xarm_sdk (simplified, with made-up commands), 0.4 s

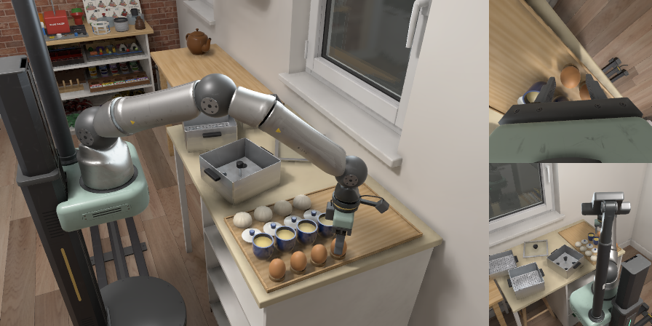R 576 -411 60, 0 0 -100, -61 -79 0, 59. Base. Camera 52 -1066 837, 30 78 -55, 93 -37 -1
arm.set_servo_cartesian([576.1, -411.2, 59.6, -179.9, -0.1, -37.4])
arm.set_gripper_position(458)
base.move(0.0, 0.0, 0.0)

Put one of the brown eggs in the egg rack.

arm.set_servo_cartesian([575.9, -410.3, 37.9, -179.9, -0.1, -37.4])
